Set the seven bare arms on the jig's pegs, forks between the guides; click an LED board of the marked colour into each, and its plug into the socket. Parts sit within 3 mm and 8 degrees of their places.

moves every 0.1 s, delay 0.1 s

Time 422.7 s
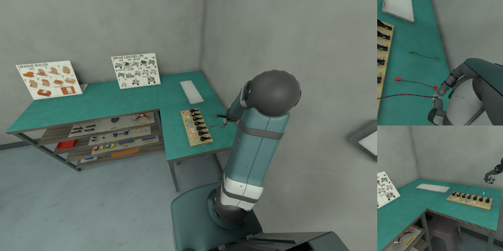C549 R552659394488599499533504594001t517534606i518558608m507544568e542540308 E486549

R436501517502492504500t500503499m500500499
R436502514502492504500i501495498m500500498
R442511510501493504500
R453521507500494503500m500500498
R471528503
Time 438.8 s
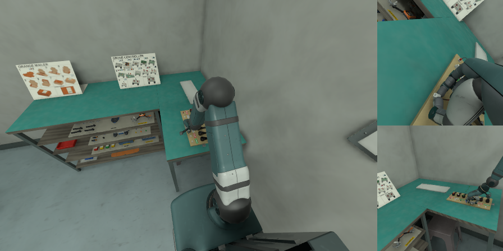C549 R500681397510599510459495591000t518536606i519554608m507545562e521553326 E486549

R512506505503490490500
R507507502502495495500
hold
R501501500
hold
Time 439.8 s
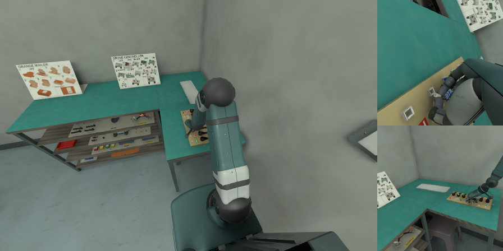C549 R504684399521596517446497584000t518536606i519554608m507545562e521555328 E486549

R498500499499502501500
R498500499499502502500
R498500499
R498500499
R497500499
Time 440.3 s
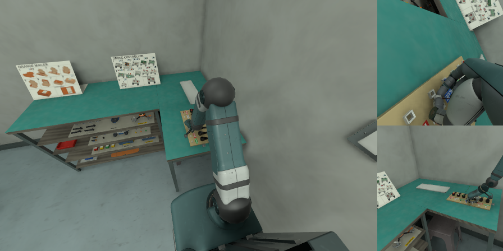C549 R503683398519597515448497585000t517536606i519554608m507545562e521555327 E486549

R497500499
R497500499i501494497
R498500499
R498500499500500500500
R499500499499501501500
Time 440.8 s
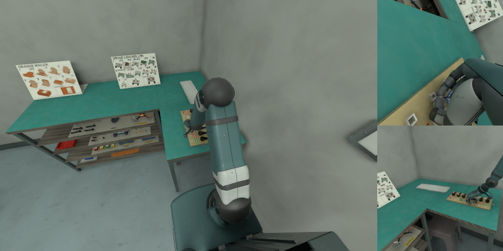C549 R502683398519597515448497585000t517536606i519554608m507545562e520554327 E486549

R501498499498506504500
R503497500496511508500
R504496499496514509500
R504497499496514510500
R503498499497514510500t501505498i501495497
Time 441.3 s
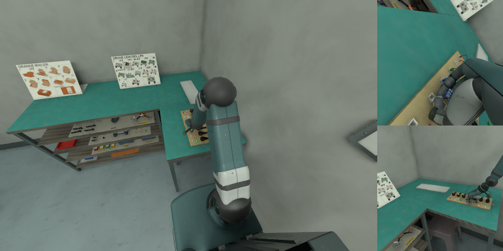C549 R502682397510599507462497593000t518536606i519554608m507545562e521554327 E486549

R502499499497514510500t500503499i501497498m500500502
R501500499498509507500m500499503
Rm500499503
R500500500m500499502
R500500500500500500500
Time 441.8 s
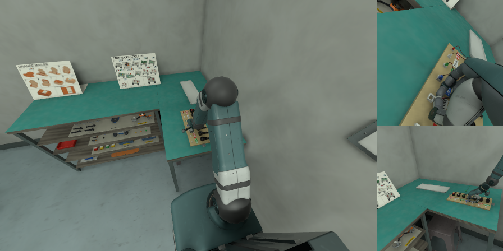C549 R502682397499600503478497598000t517536606i519554608m507544566e522553326 E486549

hold
R499500500
R497500499
R497501499
R498502500500500500500
R498503500
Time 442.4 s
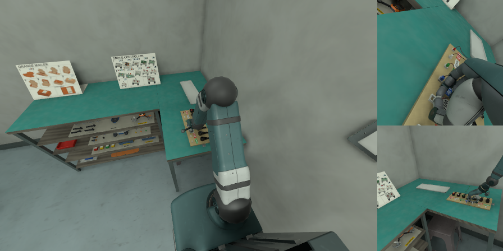C549 R502682397499600503478497597000t517536606i519554608m507544566e522553326 E486549

R499503500
R499503499
R499503499t501504499m500500501
R498502499i501496498m500501500
R498501499500500501500t501505498i501495498m500501499
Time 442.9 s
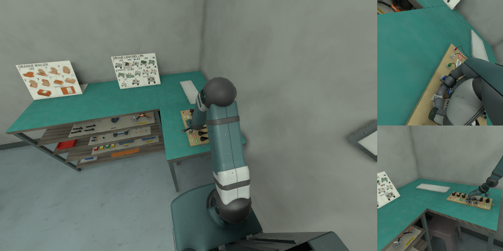C549 R501683396499600503478497597000t517536606i519554608m507544566e521554327 E486549

R498501499m500501498
Rt501506497i500494497m500500498
R498502500m500500498
hold
R499502499499500500500
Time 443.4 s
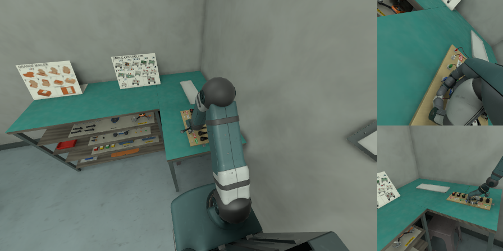C549 R500683396498600503478497597000t517536606i519554608m507545563e521554327 E486549

hold
hold
hold
R501502500i501495497
R501501500t501502499i500500499m500498503
Rt500498500i499506500m500500506
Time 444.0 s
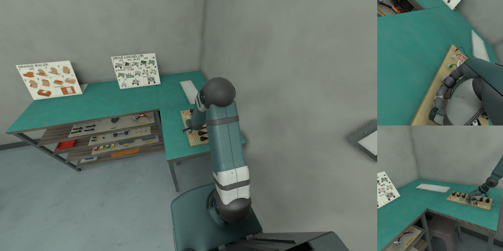C549 R500683396498600502478497597000t517536606i519554608m507544564e521554327 E486549

R502500500t500496501i499507500m500499507
R502499501500501500500i499507500
R502497501t501497501
R501495500500501501500i500501500m500500502
R500495500500501501500m500500502
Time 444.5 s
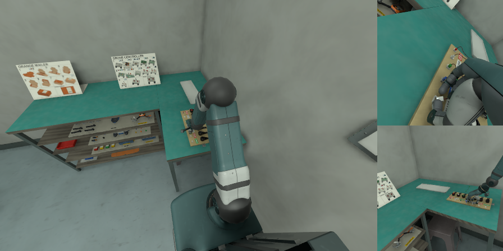C549 R500682396497600502479497598005t518532607i518562608m507543571e522553326 E486549

R500497500m500500502
Rt500501500m499500502
Rm499500502
hold
hold
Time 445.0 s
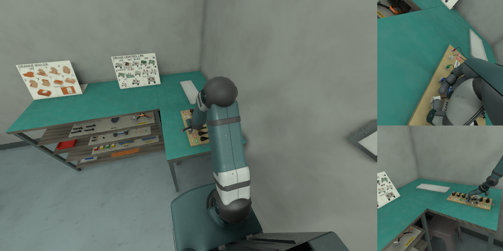C549 R500681396497600502479497598004t518532607i518562608m506543573e522553326 E486549

hold
R501500500t499497500i499503500
R502501501
R502502502501497498500
R501503502501494495500i500501500
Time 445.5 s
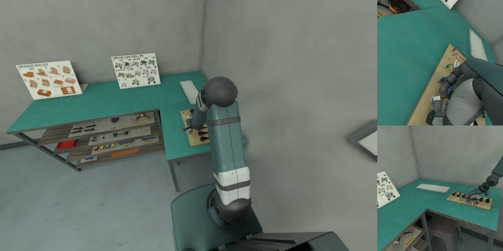C549 R501682397498600503478497598008t517530607i518565608m506543574e522553326 E486549

R500504501501492494500t500499500
R500504501501492494500
R500502501501495496500
hold
hold
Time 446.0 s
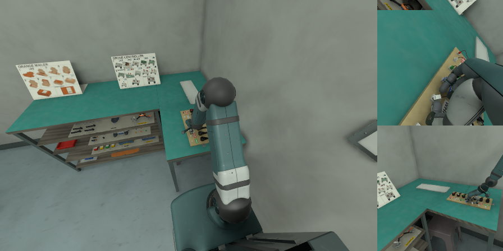C549 R501683397506600504468498595009t517529607i518565608m506543574e521554327 E486549

hold
hold
R500500500502495496500t500501500i500499500
R500500500504490493500t501504498i501496498m500500499
R500501500504489492500t500502500i500497500m500501500
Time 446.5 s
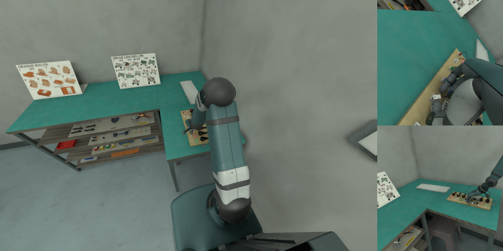C549 R501683397510599508461497592008t517530606i518564608m506543574e521554327 E486549

R500501500503490493500t501505498i501496498m500500499
R500500501503491494500t501509497i501493497m501500497
R500500501504491494500t501512495i502490495
R500500502504490493500t501510496i501493498m500500497
R499500503504490492500t499498501i499506504m500500502
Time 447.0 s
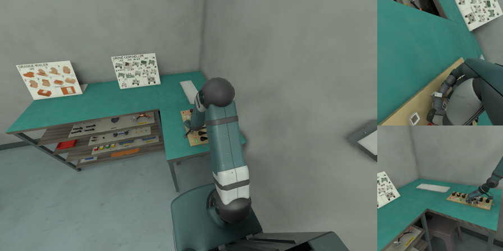C549 R502683397519597516447497585000t518534606i520555604m507543571e520554327 E486549

R499500503503493495500i498509505
Rt498497501i498510504
Ri499503501m500500502
hold
Rt501505499i501494499
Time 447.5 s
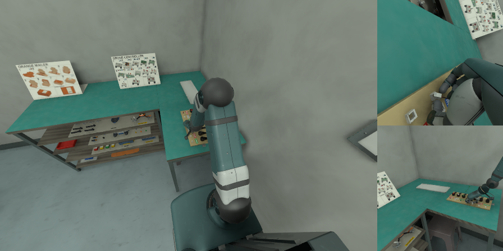C549 R502683398524595521440497580007t517531607i518564609m507543573e520555327 E486549

hold
Ri501494500m500501501
Rt500502500i500495500
Ri500495500
Rt500502500i500495500
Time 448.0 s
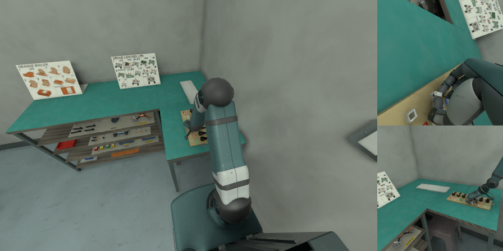C549 R502683398524595521440497580000t517535606i519556608m507544574e520555327 E486549

Rt500499499i500498499
Rt501502498i501496497m500500498
Rt501504498i501495497m500500497
Rt501503499i501497499m500500497
Rm500500497
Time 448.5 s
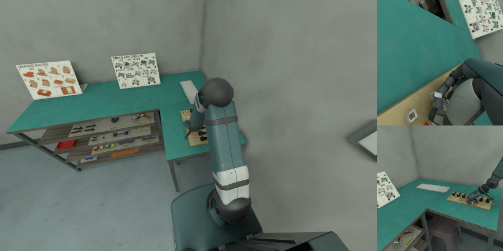C549 R502683398524595521440497580000t517535606i519553607m507544572e520555327 E486549

Rm500500497
Rm500500497
hold
Rt501501499i500500499m499500500
Rt500499500i499505500m500500503
Rt500498500i499507500m500500506
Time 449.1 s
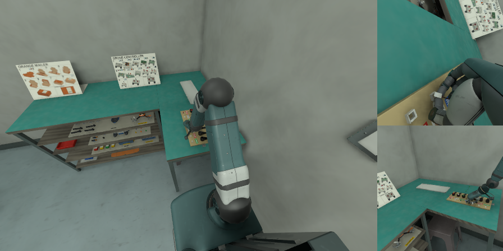C549 R502683398524595521440497580000t517535606i519555608m506544569e520555327 E486549

Ri498507500m500500502
Rt500498500i499504500m500500502
Rm500500501
hold
hold
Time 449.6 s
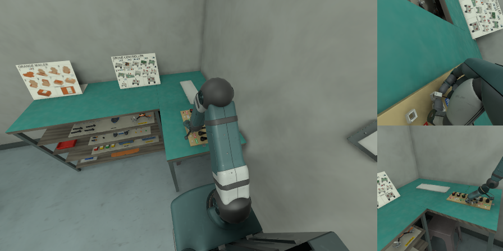C549 R502683398524595521440497580004t517533606i518561608m506544574e520555327 E486549

R499499499
R499497498
hold
hold
hold
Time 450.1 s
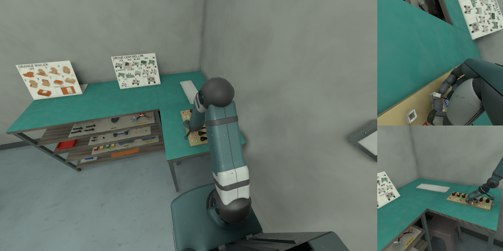C549 R502682398524595521440497580005t517532606i518561608m506544574e520554327 E486549

Rt500505500i500495500
R499501500
hold
Ri501495500
Rt501497500i500499499
Rt501499499i501498498m500500499
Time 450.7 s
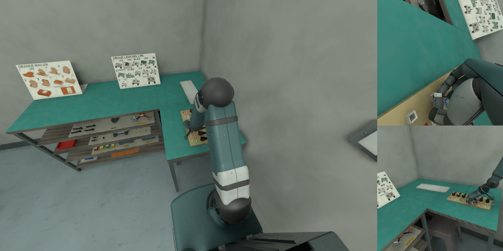C549 R501683398523595521440497580000t517536606i519556608m507544574e520554327 E486549

Rt501502498i501497497m500500497
Rt501505498i501495498
Rt500504499m500500497
Rt500501500i500498500m500500497
Rm500500497
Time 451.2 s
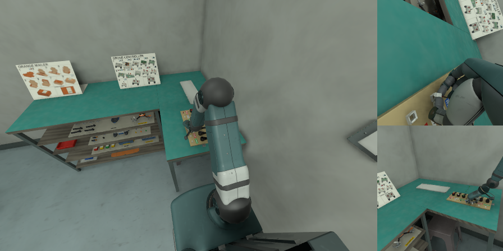C549 R501683398523595521440497580000t517536605i519555607m507544570e520554327 E486549

Rm500500497
hold
hold
R503498501498503502500
R505497502497508505500
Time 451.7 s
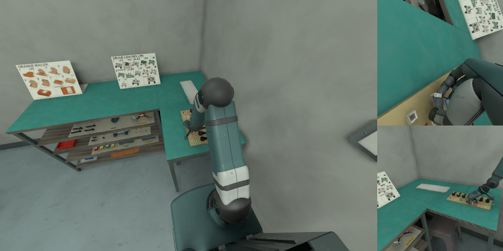C549 R502682398523595519441498581000t517536606i519555607m507544567e520554327 E486549

R508498503496512508500
R509500504495514509500
R507503503496511507500
R504506502498506503500
hold
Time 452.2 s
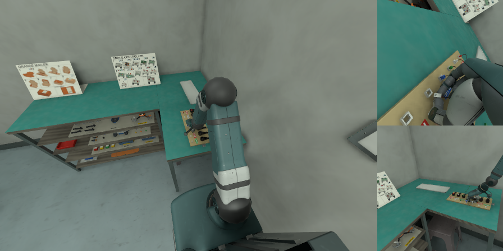C549 R505683399514599509458497591000t517536606i519555607m507544567e522555328 E486549

hold
R500500499
R500500499500500500500
R500500500
hold
R500500500
